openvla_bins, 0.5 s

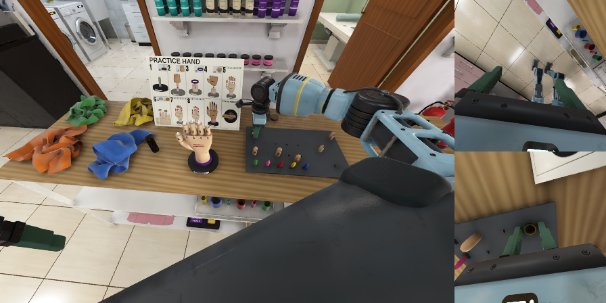R 130 -90 701, 0 63 78, 8 -77 63, 34. L -329 165 226, 0 63 78, 91 -32 26, 110. Base. Head -24 51. Camera 1312, 0 -63 -78

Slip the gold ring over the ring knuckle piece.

128 120 118 128 128 128 0 128 128 128 128 128 128 255 128 128 128 128 128
